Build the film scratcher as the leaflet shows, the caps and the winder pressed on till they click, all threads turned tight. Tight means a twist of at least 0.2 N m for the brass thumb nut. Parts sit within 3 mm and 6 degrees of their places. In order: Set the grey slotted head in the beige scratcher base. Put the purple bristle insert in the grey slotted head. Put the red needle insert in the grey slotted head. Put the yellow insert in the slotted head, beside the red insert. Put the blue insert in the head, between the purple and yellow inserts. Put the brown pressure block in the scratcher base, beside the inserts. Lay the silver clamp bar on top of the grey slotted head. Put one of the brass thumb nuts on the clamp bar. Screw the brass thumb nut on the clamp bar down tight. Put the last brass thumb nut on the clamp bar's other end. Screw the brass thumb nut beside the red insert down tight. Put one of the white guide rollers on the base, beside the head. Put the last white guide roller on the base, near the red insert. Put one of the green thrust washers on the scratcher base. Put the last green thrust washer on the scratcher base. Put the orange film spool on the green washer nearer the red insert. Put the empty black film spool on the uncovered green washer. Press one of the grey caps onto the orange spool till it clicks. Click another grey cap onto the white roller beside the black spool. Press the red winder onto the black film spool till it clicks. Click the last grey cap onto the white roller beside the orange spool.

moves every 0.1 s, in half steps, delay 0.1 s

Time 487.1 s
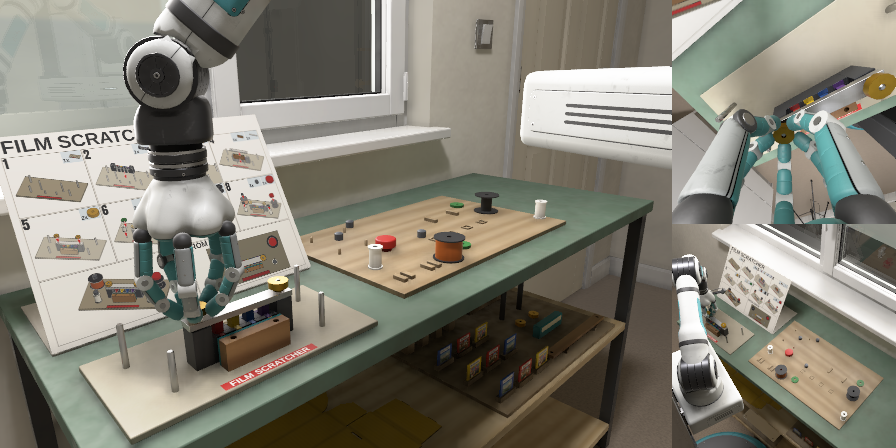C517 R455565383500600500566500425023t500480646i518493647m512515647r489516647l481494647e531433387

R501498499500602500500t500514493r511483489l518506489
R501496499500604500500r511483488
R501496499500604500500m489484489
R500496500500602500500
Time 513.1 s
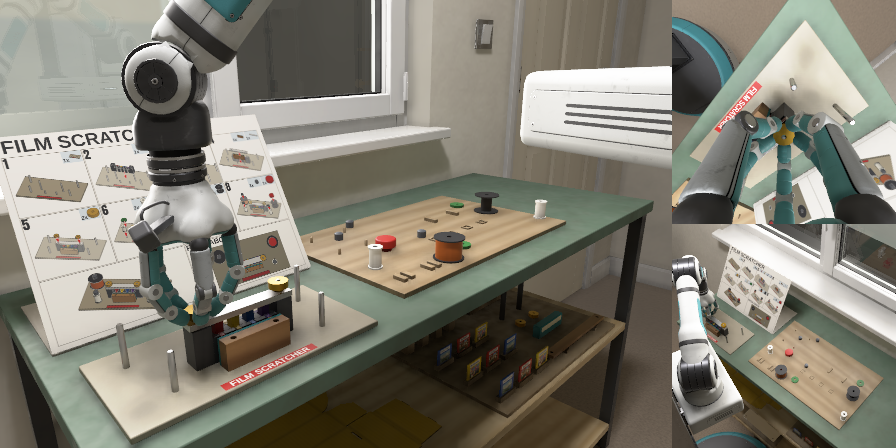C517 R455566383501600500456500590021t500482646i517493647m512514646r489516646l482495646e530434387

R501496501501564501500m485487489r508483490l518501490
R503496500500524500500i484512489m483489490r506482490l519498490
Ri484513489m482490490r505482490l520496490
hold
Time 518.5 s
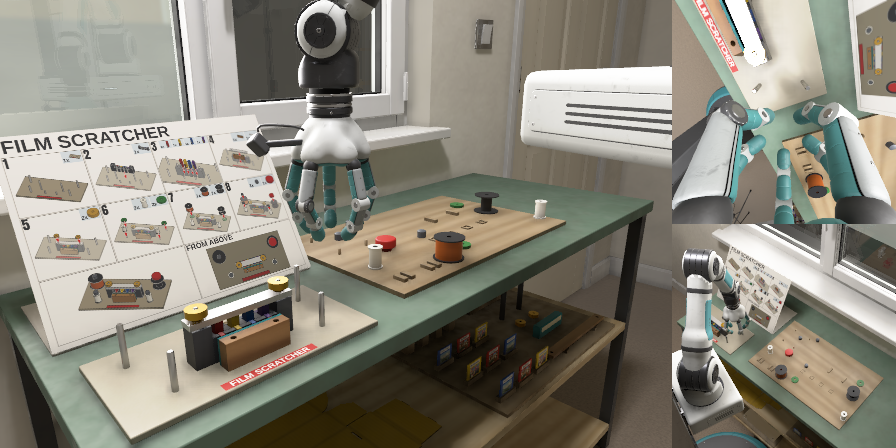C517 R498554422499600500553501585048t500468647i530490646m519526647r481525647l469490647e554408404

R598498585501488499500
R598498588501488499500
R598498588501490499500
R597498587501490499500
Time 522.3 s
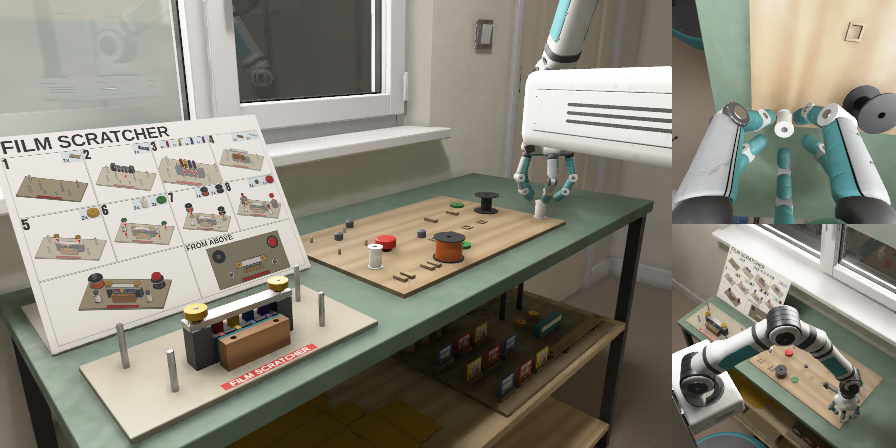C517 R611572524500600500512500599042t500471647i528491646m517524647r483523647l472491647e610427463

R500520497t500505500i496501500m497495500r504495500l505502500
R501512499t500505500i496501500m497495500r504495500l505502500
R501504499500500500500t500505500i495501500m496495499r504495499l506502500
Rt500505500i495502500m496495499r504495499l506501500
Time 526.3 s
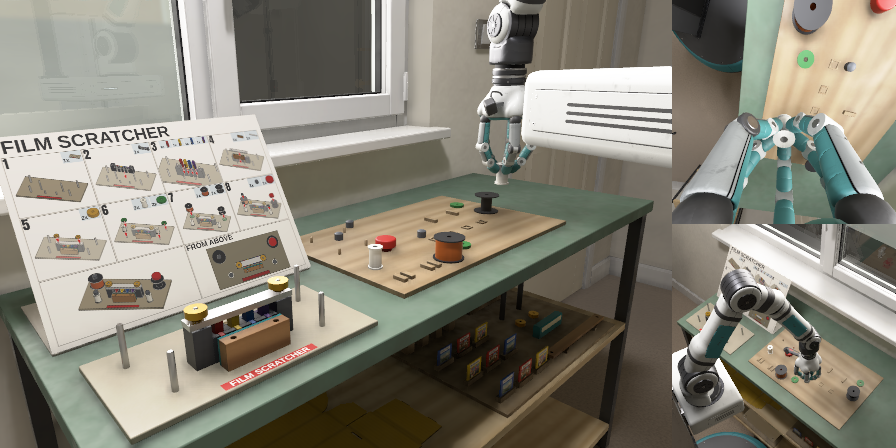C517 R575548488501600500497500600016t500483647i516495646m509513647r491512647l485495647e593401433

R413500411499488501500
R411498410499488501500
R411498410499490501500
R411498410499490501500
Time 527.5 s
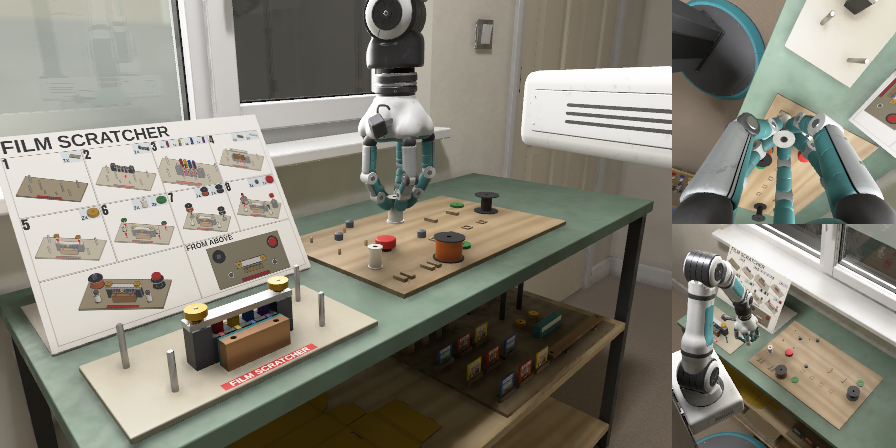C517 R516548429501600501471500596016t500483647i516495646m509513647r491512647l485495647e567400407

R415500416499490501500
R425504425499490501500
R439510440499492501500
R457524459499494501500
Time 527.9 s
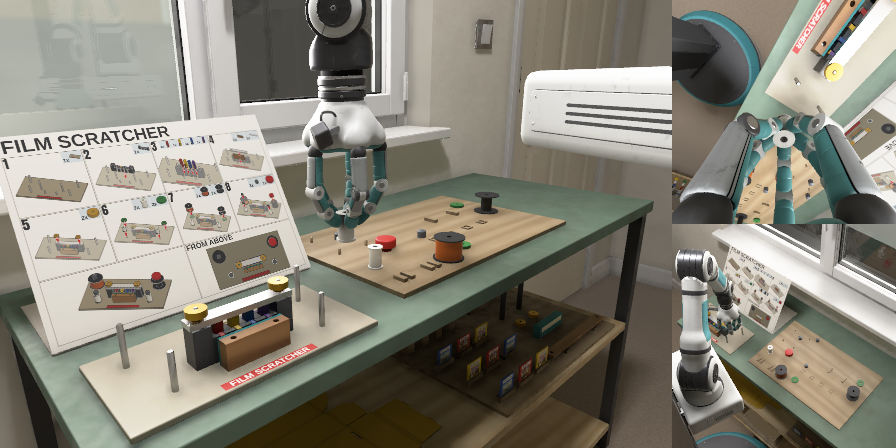C517 R498549411501600501463500593016t500483647i516495646m509513647r491512647l485495647e558404400

R473538473
R488548487
R498550496
R503538500i485503491l515507491
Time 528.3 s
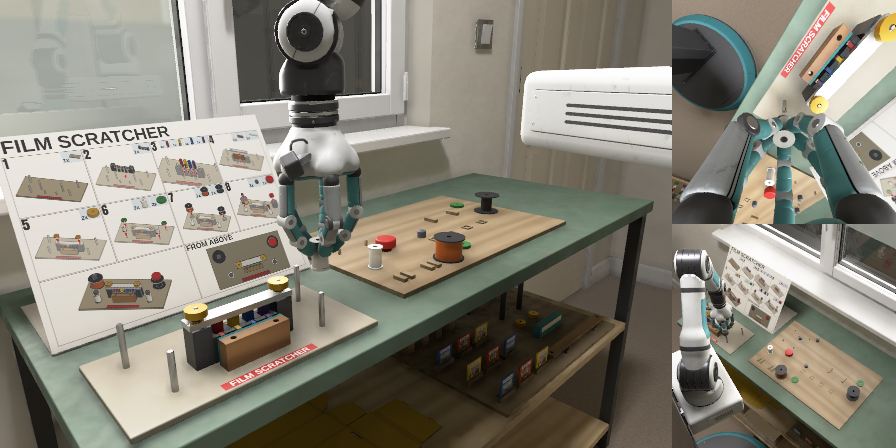C517 R491557405501600500461500592016t500483647i516495646m509513647r491512647l485495647e550411397

R501522501
R501510501
hold
Rt500510495i488502493m491489493r508487492l513506492
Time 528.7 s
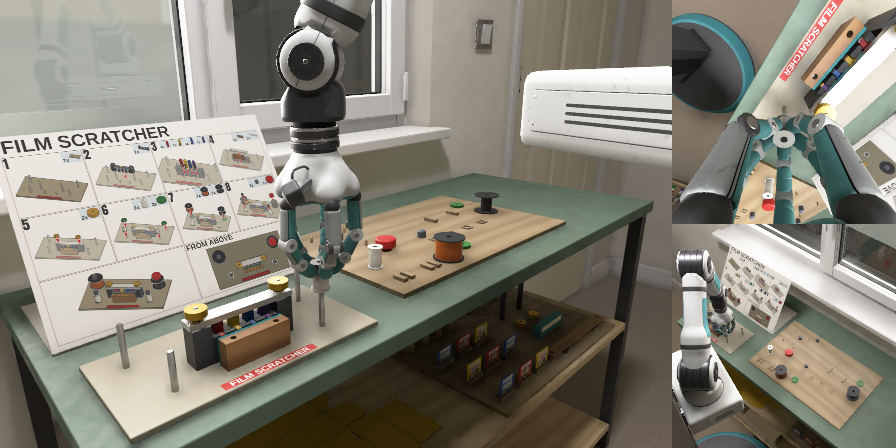C517 R491563405500600500461500592016t500483647i516495646m509513647r491512647l485495647e546414398

Rt500508496i490501495m492491494r507489493l511505494
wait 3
R503498500
hold
hold
R503500500
R501502499
R501504499
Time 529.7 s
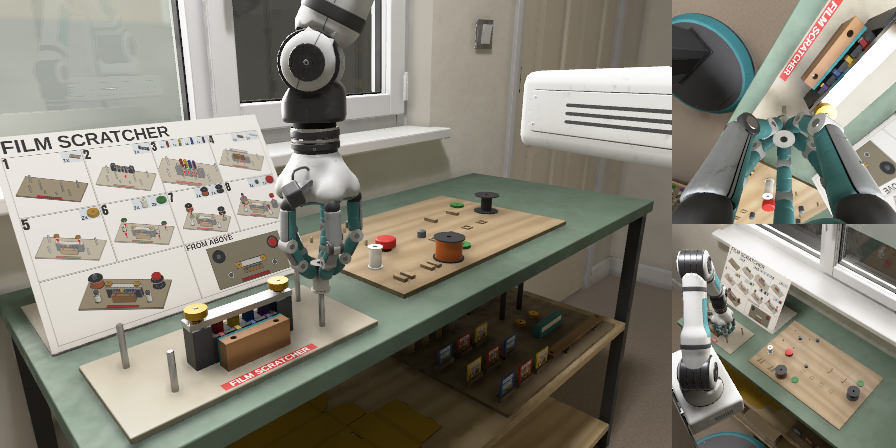C517 R491563405500600500461500592016t500483647i516495646m509513647r491513647l485495647e546414398

R501506499
R503506500
R503506500
hold
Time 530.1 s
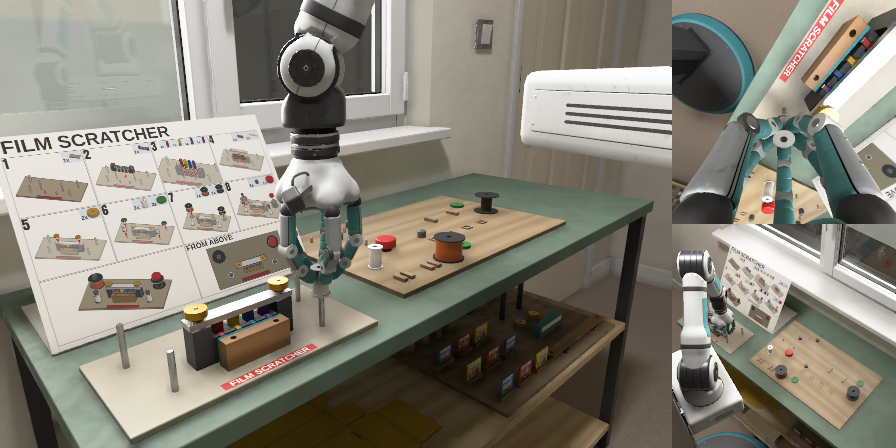C517 R491565405500600500461500592016t500483647i516495646m509513647r491513647l485495647e545415398

hold
hold
R503506500
R503518500
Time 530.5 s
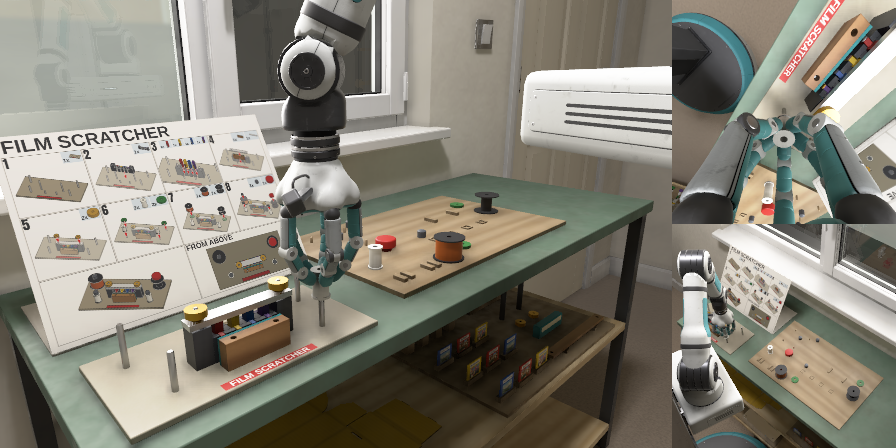C517 R491565405500600500461500592016t500483647i516495646m509513647r491513647l485495647e545416398

R501532499
R501542499
R503536500
R501524501
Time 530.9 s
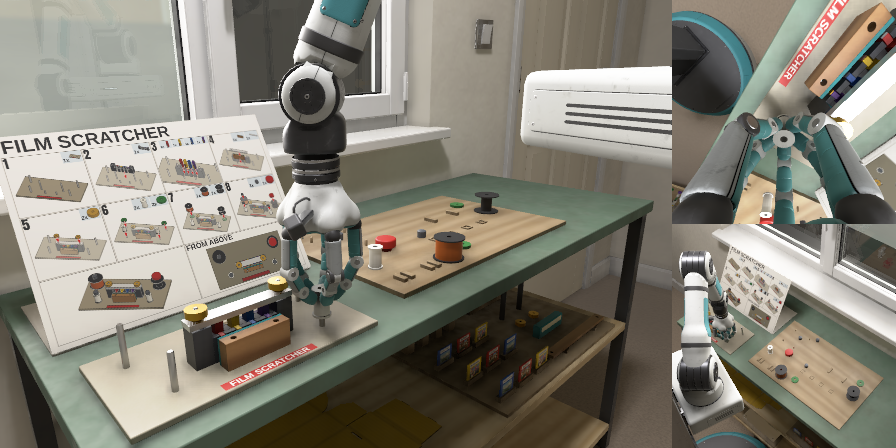C517 R491573404501600500461500592016t500483647i516495646m509513647r491513647l485495647e541420399

R503514500
R503510500
hold
hold
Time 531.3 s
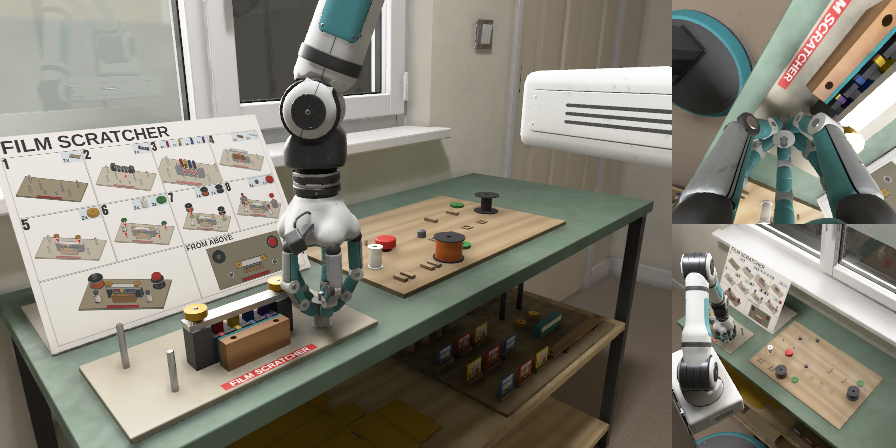C517 R491576405500600500461500592016t500483647i516495646m509513647r491512647l485495647e538423399

Rt500510495i488503494m492490494r507488493l513505493
Rt500511494i487503492m491489492r508487491l514506491
Rt500509495i489503494m493491494r506489493l511505493
R503498500t500503498i496501498m497497498r502496498l504502498
Rt500499500i501500500m500501500r500501500l499500500
hold
Rt500499500i501499500m500501500r500501500l499500500
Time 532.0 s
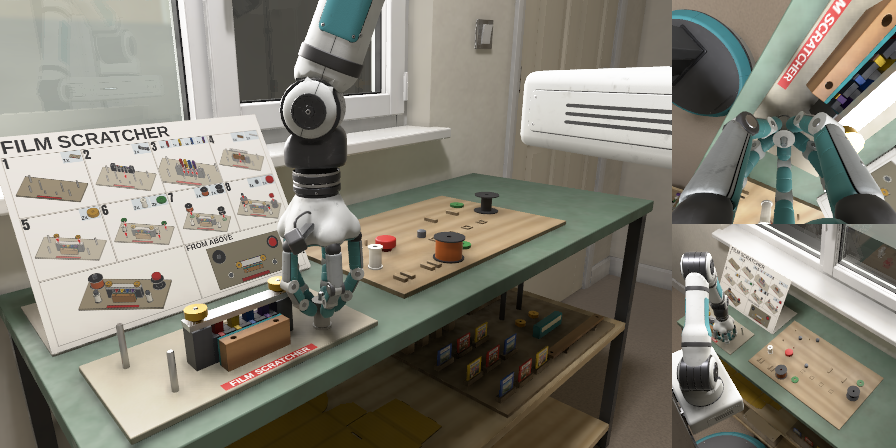C517 R491576405500600500461500592019t500482647i518495647m510514647r491514647l484494647e538423399

R501498499t500499500m501501500r499501500l499500500
Rt500497500i503499500m502502500r498502500l497499500
Rt500493499i506498499m504506499r495506499l493498499
Ri507498500m505507500r495507500l492498500
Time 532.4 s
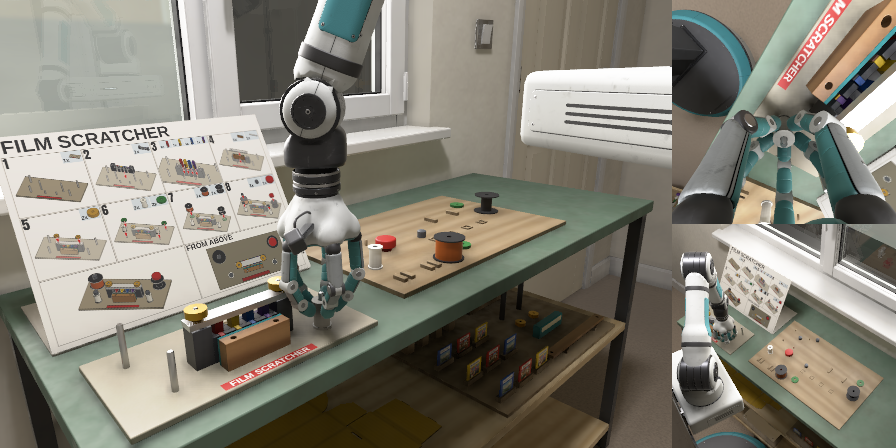C517 R491576404500600500461500592023t500479647i519494646m511515647r489515647l482494647e538423399

Rt500496500m504505500r496505500l494498500
Ri502499501l497499500
hold
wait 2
R503484500t500497500i503499500m502502500r498503500l497499500
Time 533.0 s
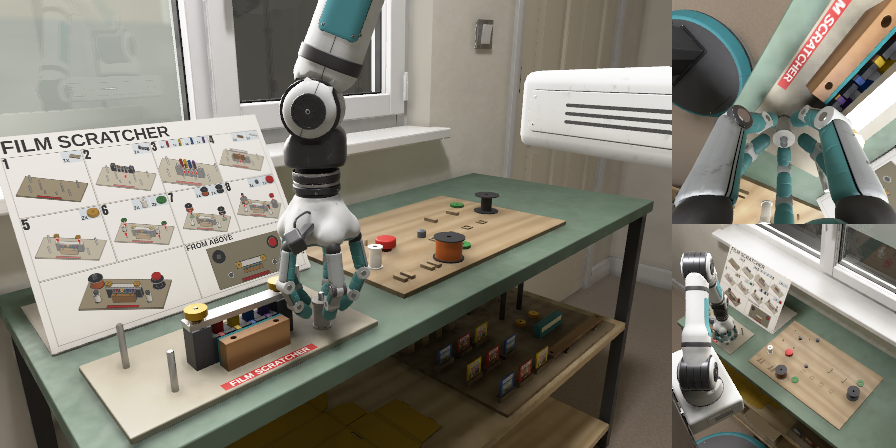C517 R491576404500600500461500592036t500474647i525492647m515521647r485521647l475492647e538423399

R503468500t500494500i506498500m503505500r496505500l494498500
R503444500
R501424501
R505422510500498500500i501500500
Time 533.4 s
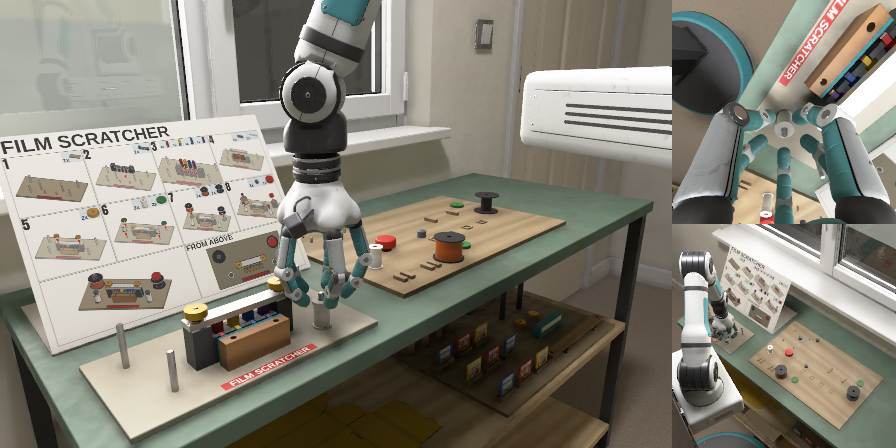C517 R491570404500600500461500592045t500469647i529490647m518525647r482525647l471490647e542418398

R511434521500494500500
R518458540500488500500
R529480561499482499500
R539494586500476500500
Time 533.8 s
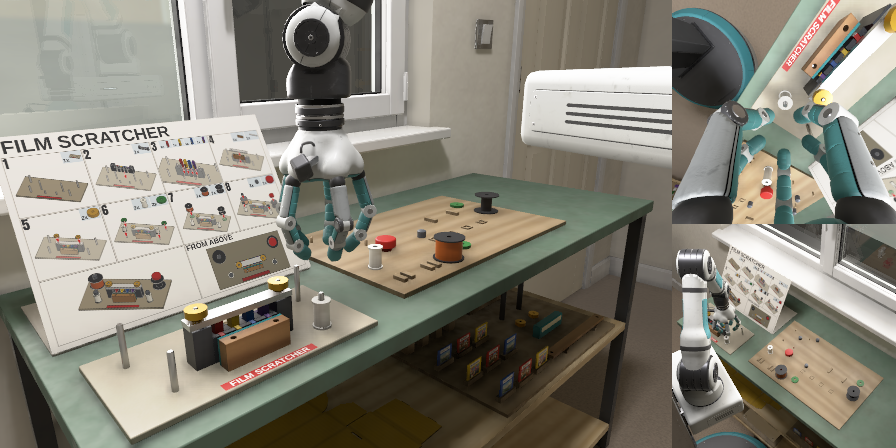C517 R493556409500600500456500590048t500468647i531490647m518526647r481526647l469490647e551410400

R544498604500470500500
R549504613501466499500
R550510615503464500500
R549526608501468501500
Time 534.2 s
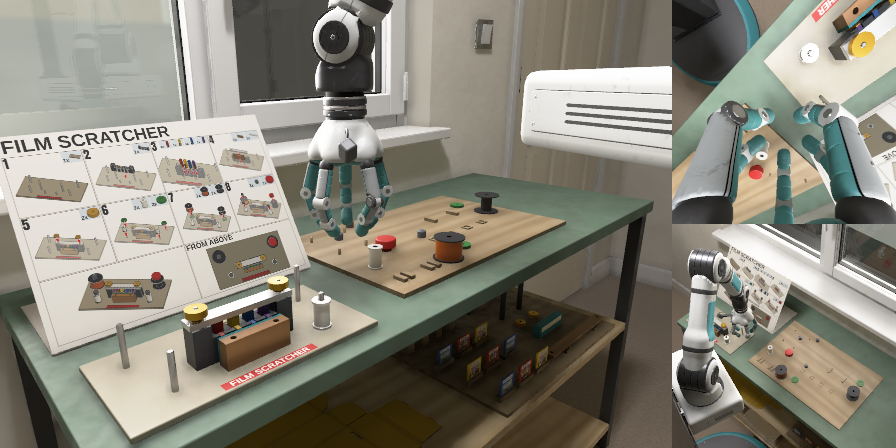C517 R502556431500600499438501579048t500468647i530490647m519526647r481526647l469490647e556409411

R545540597500472500500
R534550576501476499500
R526552552503484500500
R514540529503492500500
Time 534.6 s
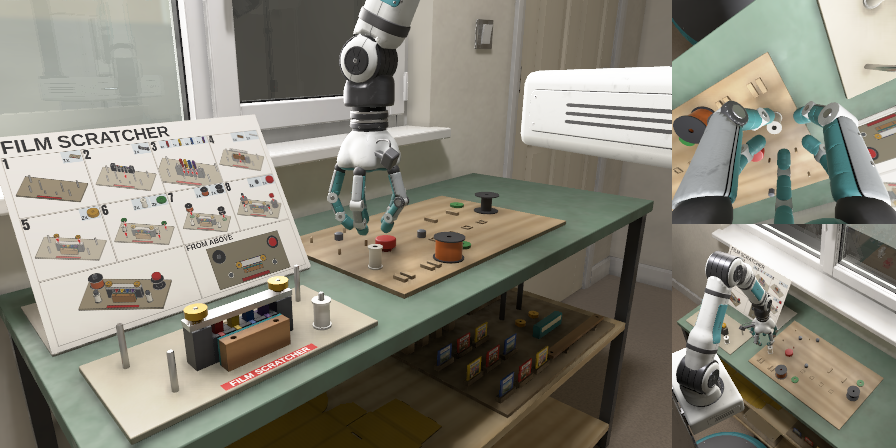C517 R511564452500600499423501563048t500468647i530490647m518526647r481526647l469490647e556414424

R509524511503496500500
hold
R503500500
R501498499500500500500
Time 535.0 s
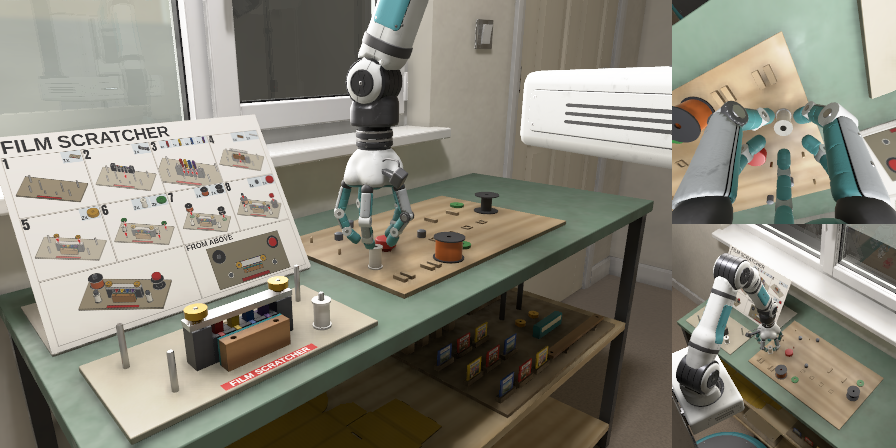C517 R513570456500600500420500560048t500468647i530490647m518526647r481526647l469490647e554418428

hold
R501500499t500502500i498501500m499498500r502498500l502501500
R503504500t500506500i495502500m497495500r504495500l505502500
R504512501i495502500
R504520501t500506500i494502500m497495500r504495500l505502500
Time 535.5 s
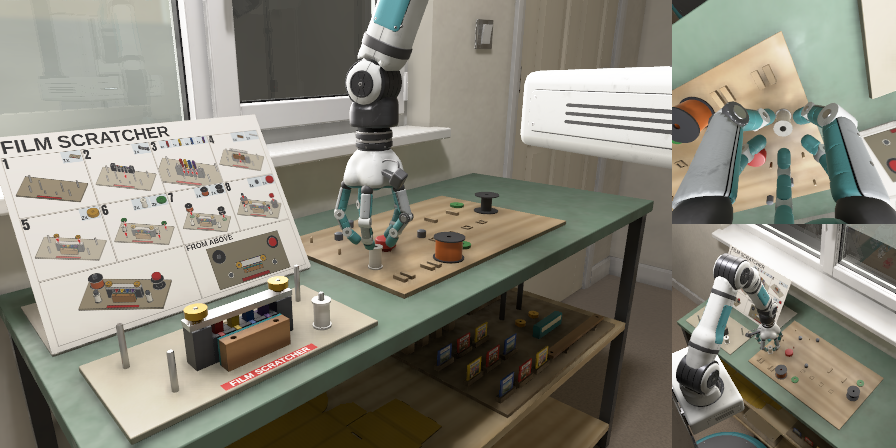C517 R513571456500600500420500560044t500470647i529491647m518524647r482524647l471491647e553418428

R503524500t500506500i494502500m496495500r504495500l505501500
R501520499t500506500i494502500m496495500r504495500l505501500
R501512499t500506500i494502500m496495500r504495500l505501500
R503504500t500506500i494502500m496495500r504495500l505502500
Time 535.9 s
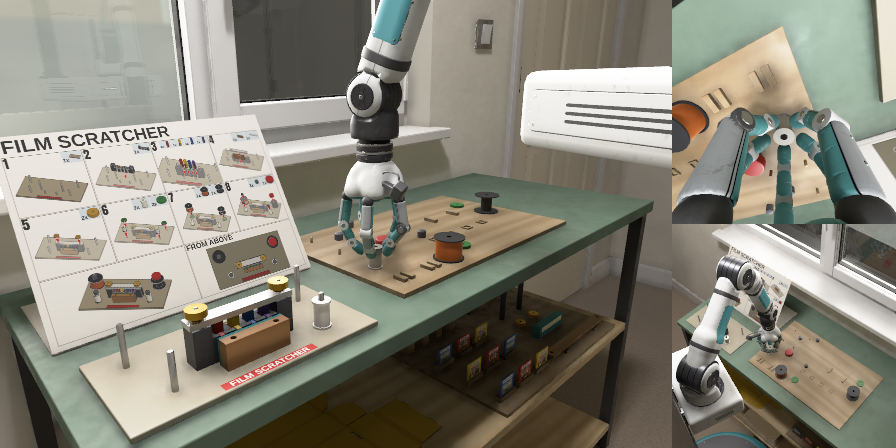C517 R513576456500600500420500560029t500478647i522493647m513519647r487518647l477492647e551422430

Rt500506500i494502500m496495500r504495500l505502500
Rt500506499i494502499m496495499r504494499l505502499
Rt500501499i494502499m499499499r501498499l506502500
Ri499500499l505502500
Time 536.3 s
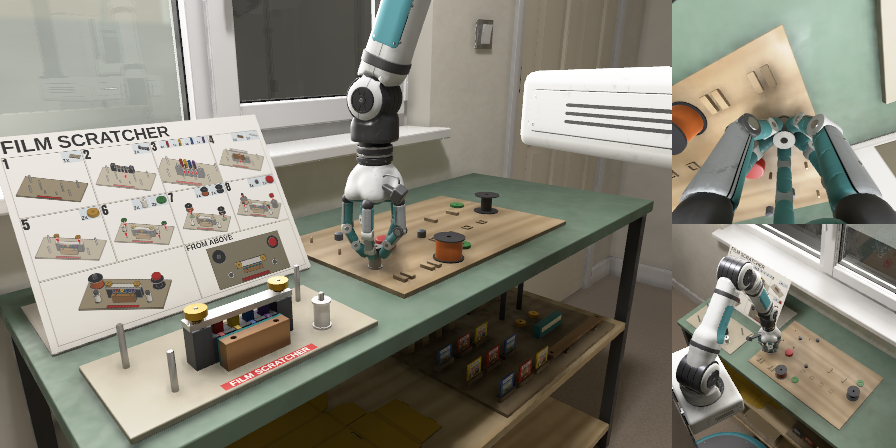C517 R513576456500600500420500560019t500483648i516495648m510514648r490514648l482494647e551422430

Rt500506498i494502497m496494497r505493496l504501498
Rt500510496i488504493m492488493r508488493l509503494
Rt500512494i484505491m490485491r510486491l512504492
R501498499t500510495i487504493m492488493r509488493l510503494
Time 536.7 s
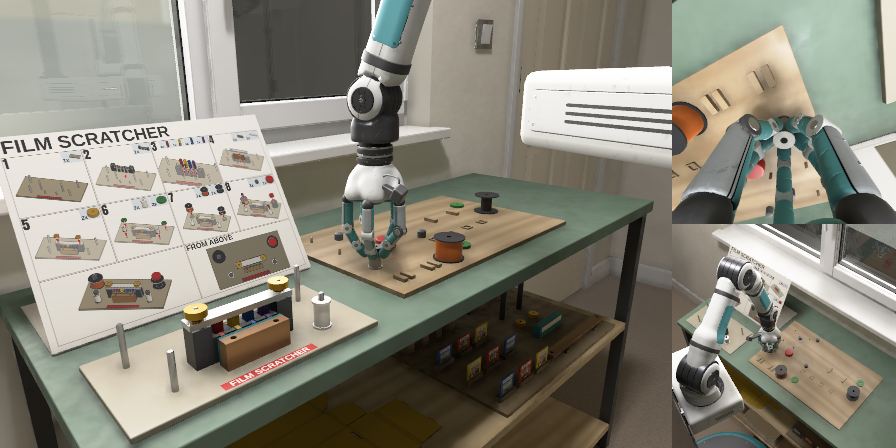C517 R513576456500600500420500560017t500484647i515495647m510514647r490513648l484495647e551422430

Rm492489493
hold
Rr509488492
R503496500
R503492500t500510495i487505493m492488493r510488492l511503494
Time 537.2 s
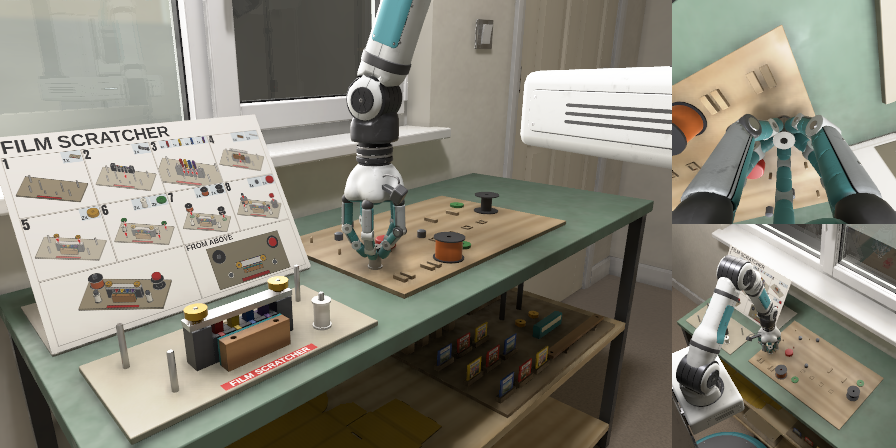C517 R513576456500600500420500560017t500484647i515495647m510514647r490513648l484495646e551422430

R501486499l511503493
R501480499t500511494i487505492m491488492r510487491l512503493
R501476499i486505492m491487492
R503476500
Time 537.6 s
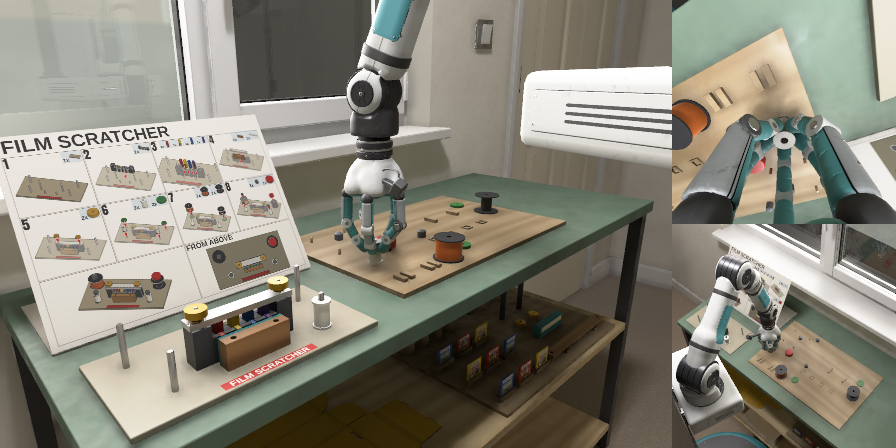C517 R513573456500600500420500560016t500484647i515495647m510514648r491514648l484495646e552421429

R503484500
hold
Rm490487491
hold
R501496499t500512494i485506491m490486491r511486490l513503493
R501486499
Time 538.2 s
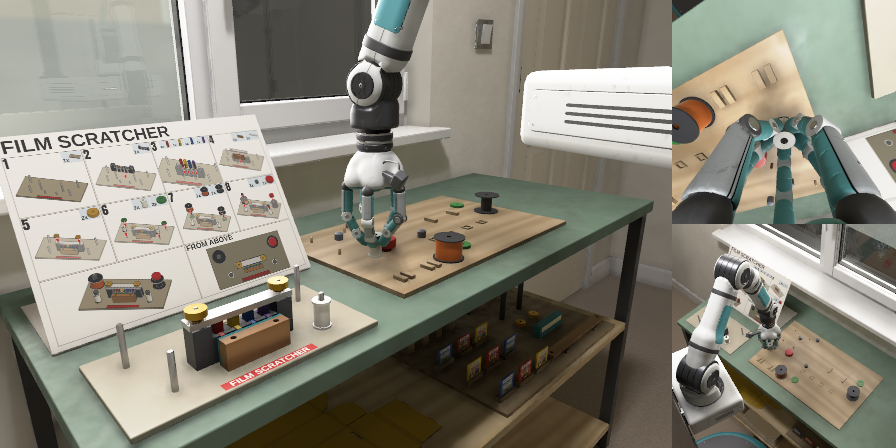C517 R513571456500600500420500560016t500485647i515495647m509514647r491513648l484495646e553419428

R500470497
R495444488
R486424474
R472418456500498500500
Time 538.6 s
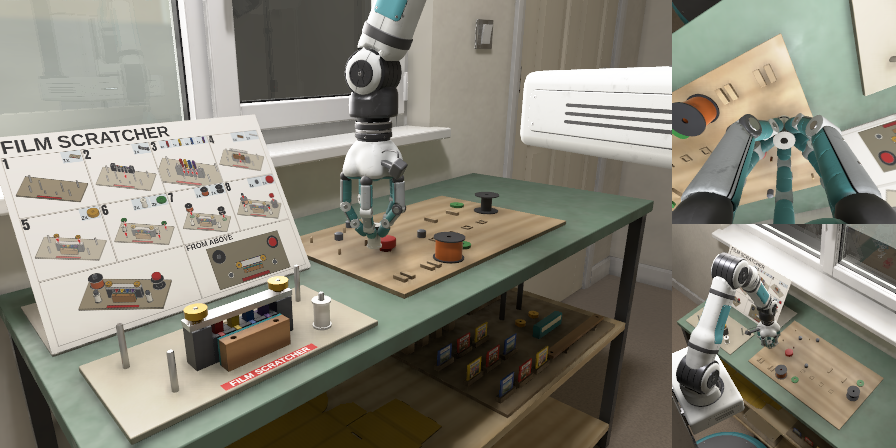C517 R512565455500600500420500560016t500484647i515495647m509514647r491513648l484495646e556414425

R458424439t500513493i484506490m490485490r512485489l514504492
R446448419500496500500
R434470406
R429488399497496500500
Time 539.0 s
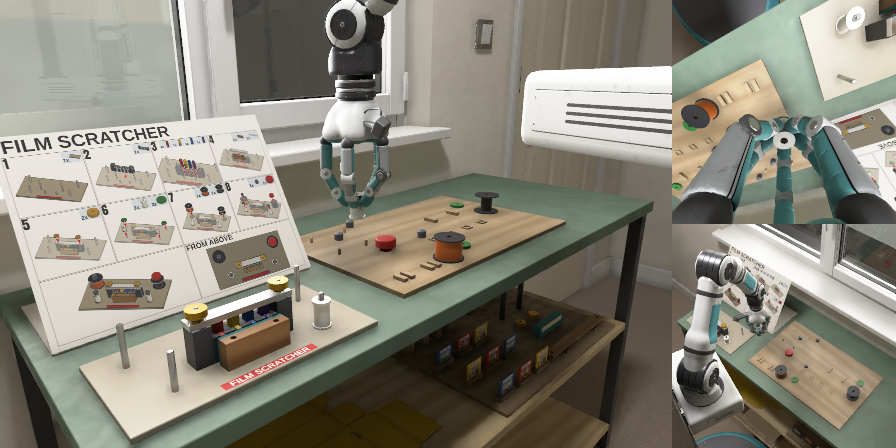C517 R503550442500600501419500559016t500485647i515495647m510513647r491513648l484495646e560407414

R431496398497496500500
R431498398
R429498396499496501500
R429498396
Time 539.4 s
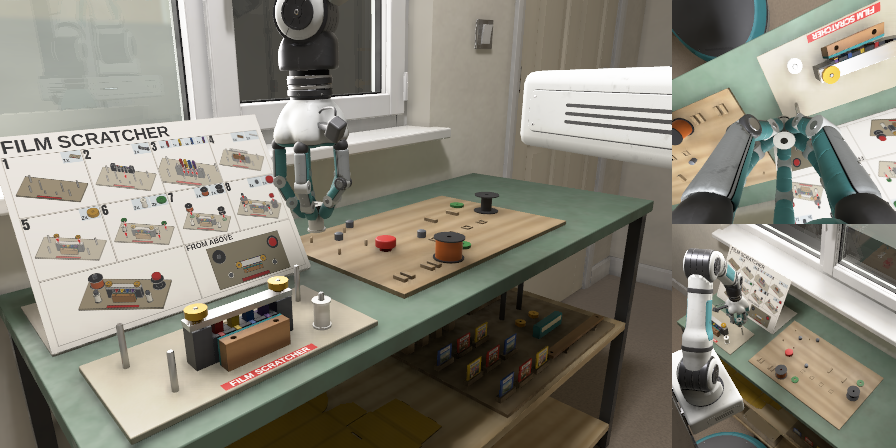C517 R487548420501600500418500557016t500485647i515495647m510513647r491513648l484495646e553409404

R429498396499496501500
R430498398499496501500
R431500398499496501500
R431498401499496501500
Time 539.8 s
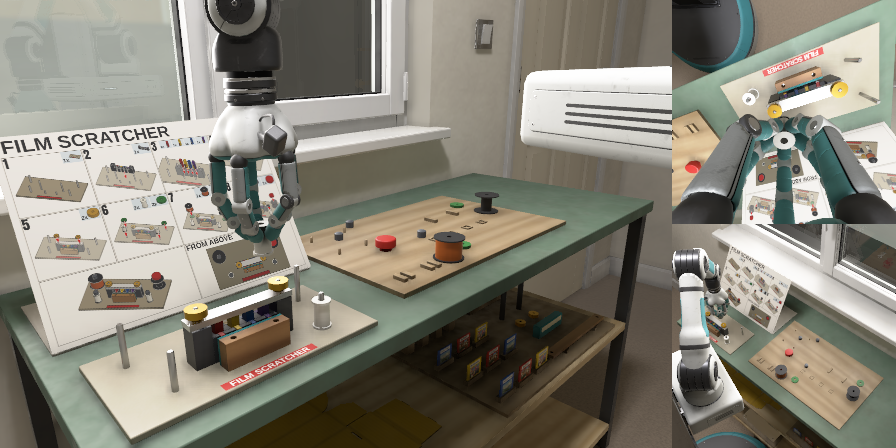C517 R471548397500600500416500554016t500485647i515495647m510513647r491513648l484495646e545415394

R434498403
R443504417499498501500
R454512432500496500500
R469526454
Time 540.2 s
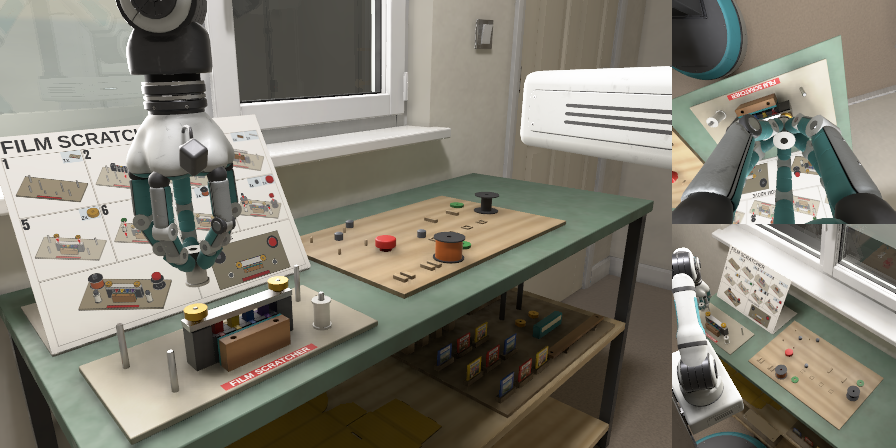C517 R457549377500600500415500552016t500485647i515495647m510513647r491513648l484495646e538424384

R483540471
R492548488
R498548496
R501538501
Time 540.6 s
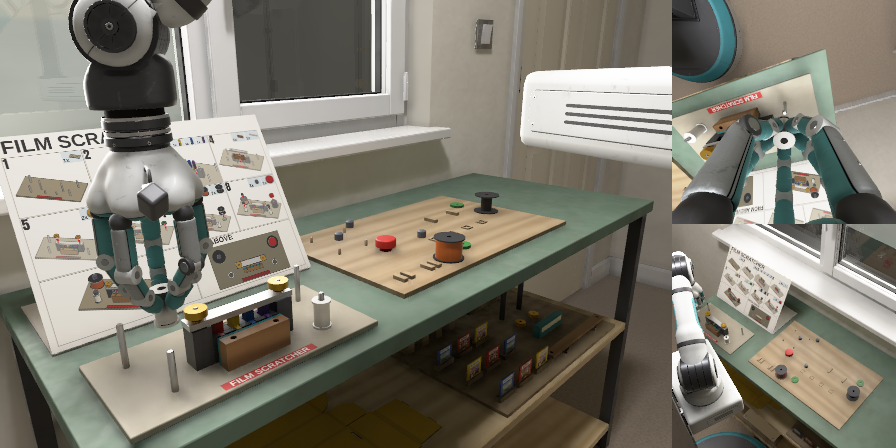C517 R451557369501600500414501551016t500485647i515495647m510513647r491513648l484495646e532432380

R501522501
R504508501
R503500500
hold
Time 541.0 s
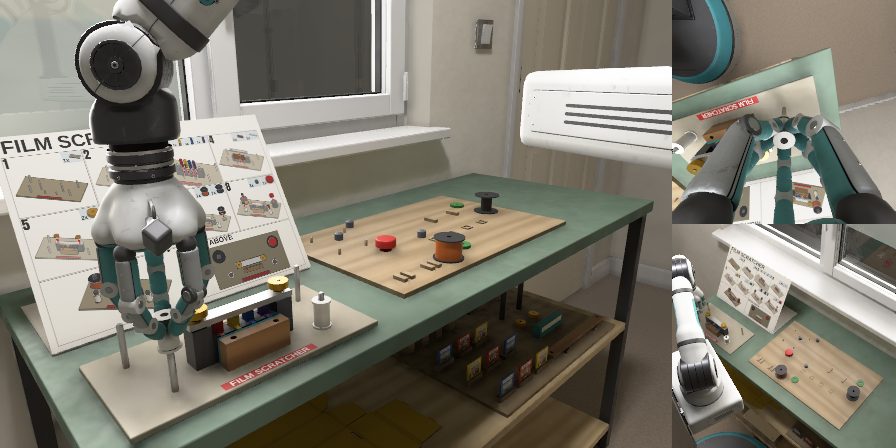C517 R451563369501600500414501551016t500485647i515495647m510513647r491513648l484495646e530436380

hold
R501500501
R501504501
R503506500
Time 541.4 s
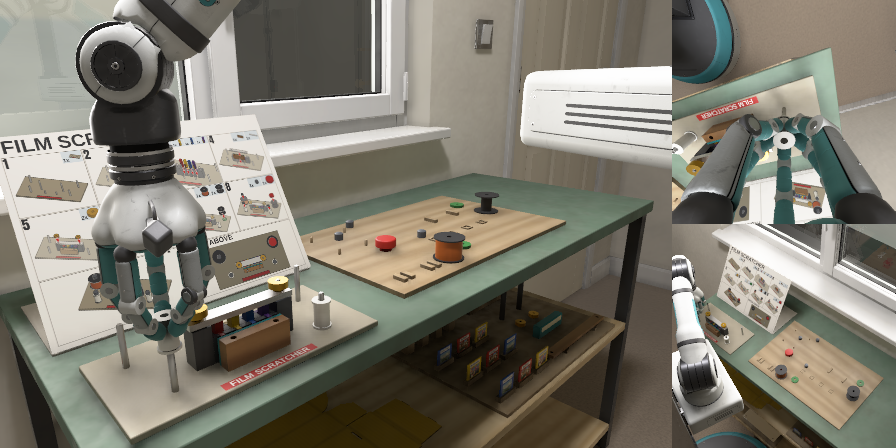C517 R451563370501600500414500551016t500485647i515495647m510513647r491513648l484495646e530436380

R503506500
R503506500
R501506501
hold
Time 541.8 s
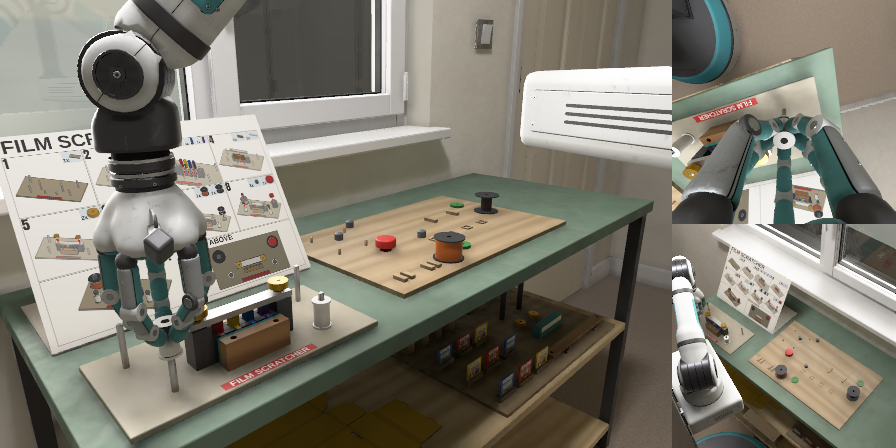C517 R451565369501600500414500551016t500485647i515495647m510513647r491513648l484495646e530437380

hold
R503498500
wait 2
R503506500
R503516500
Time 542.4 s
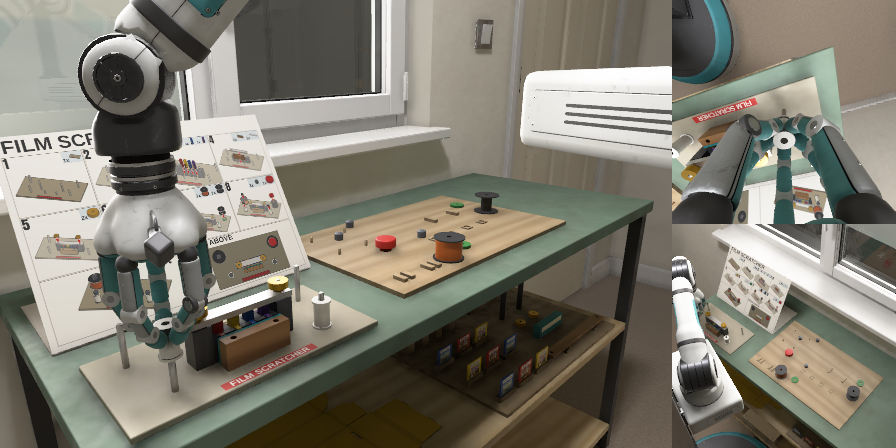C517 R451566370501600500414500551016t500485647i515495647m510513647r491513648l484495646e529437380

R503532500
R503542500
R503536500
R500522500
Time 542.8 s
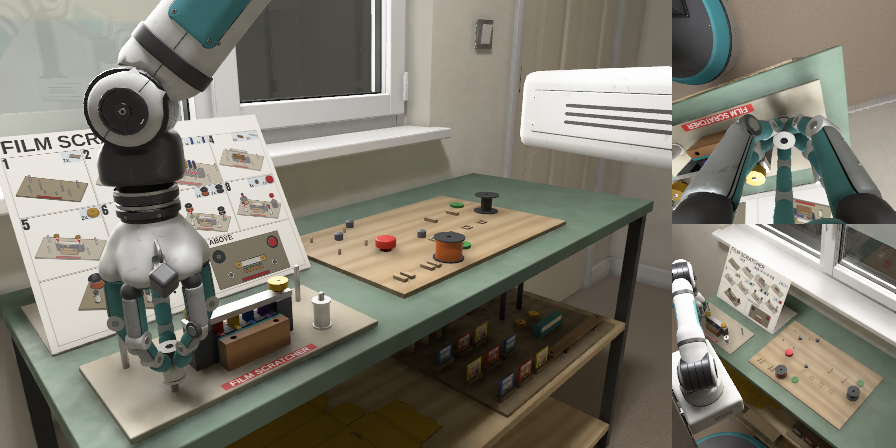C517 R451573369501600500414501551016t500485647i515495647m510513647r491513648l484495646e527442380

R501514501
R503510500i485507491m489485490r512486490
hold
hold
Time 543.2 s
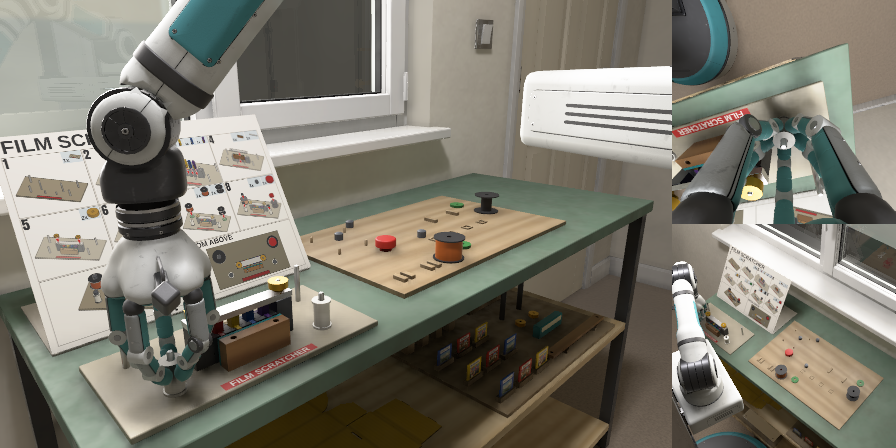C517 R451576369501600500414500551016t500485647i515495647m509513647r491513648l484495646e526445379

hold
R501498501t500507497i492504496m495492496r506493496l507502497
R501496501t500499500i499500500m500499500r500499500l501500500
Ri501500500m500501500r500501500l499500500
R503498500r500501499
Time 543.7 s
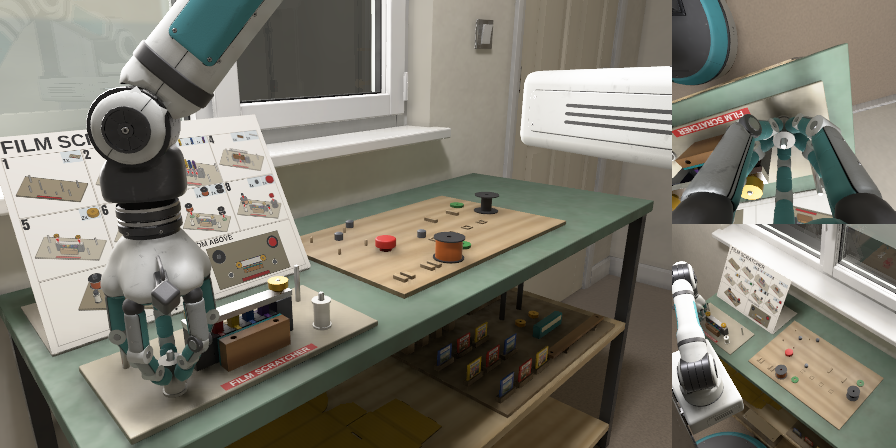C517 R451576370501600500414500551018t500484648i516495648m510514648r490514648l484495647e526444380

Rt500500499i501500499m500501499r500501499l499500499
Rt500499499m501501499
Rt500495499i505499499m503504499r497504499l495498499
Rt500491500i507498500m505506499r495507499l492497500
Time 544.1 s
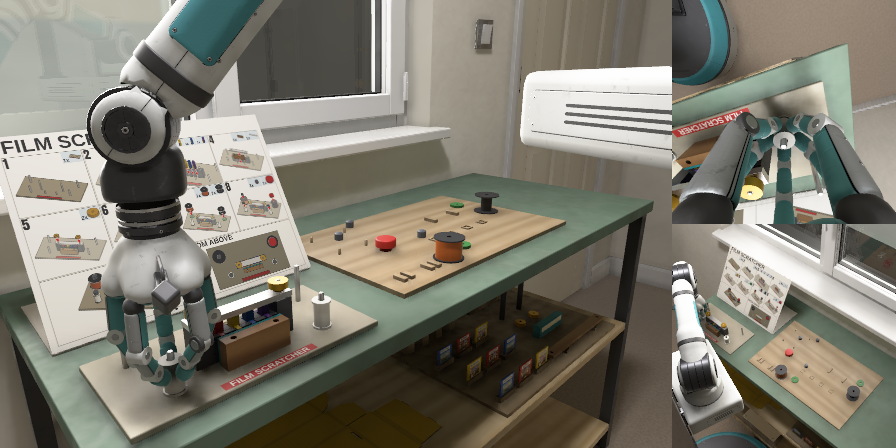C517 R451576370501600500414500551021t500482647i517495647m511516647r489515648l482494646e526444379

Rt500492500i507497500l492497501
Rt500496500r497504500l495498501
Rr499501500l499500501
Rl501500500
hold
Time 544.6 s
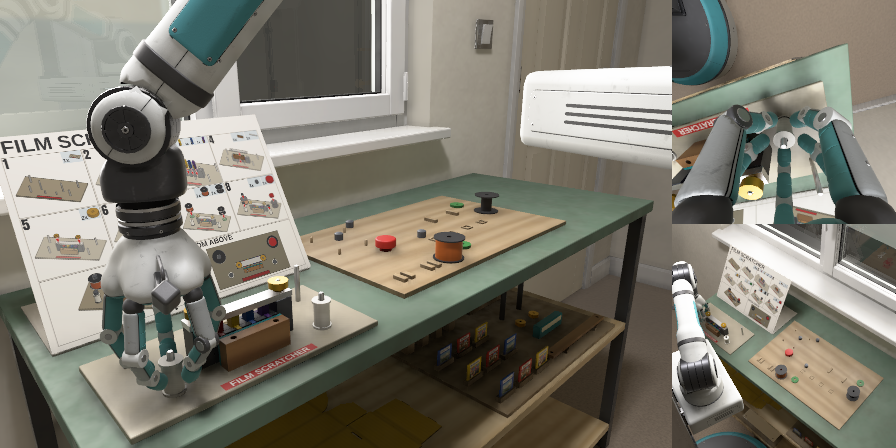C517 R451576370501600500414500551037t500474647i525492647m515521647r485522647l475492647e526444380

hold
R503486500t500498500i502499500m501501500r499501500l498500500
R503468500t500494500i506498500m503504500r497504500l495499500
R501440501t500491500i509497500m505507500r495507500l491497500
R501420501t500492500r495506500
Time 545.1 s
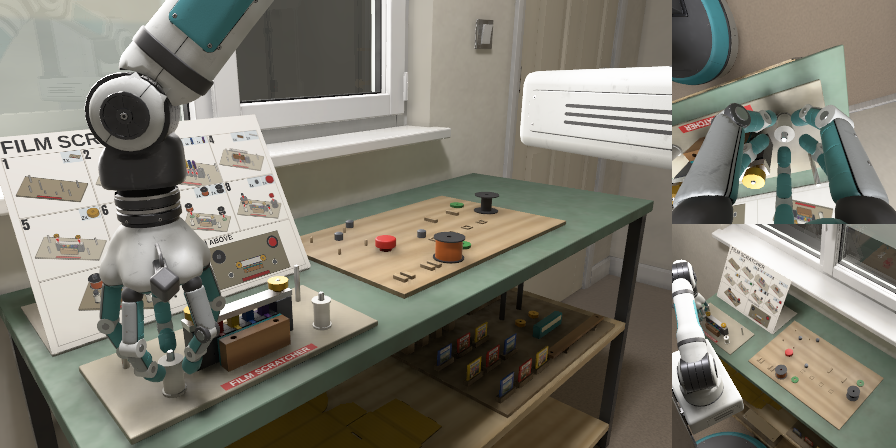C517 R451572370501600500414500551043t500470647i528491647m517523647r483524647l472491647e527442380

R508418509
R515428519500502500500m502502500r498502500
R526452540500506500500
R540476560501508499500
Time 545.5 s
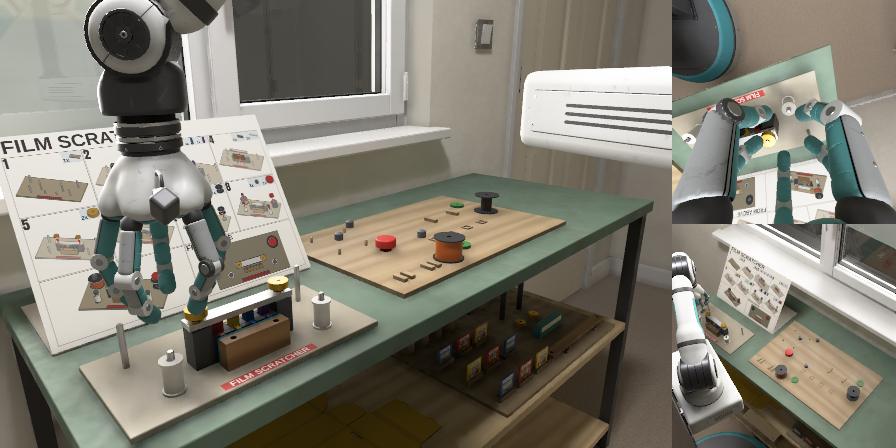C517 R453555373500600500415500552055t500464647i534489647m521529647r479529647l466489647e533431381

R554490581501510499500
R565496595500514500500
R571498604500514500500
R571498606500514500500
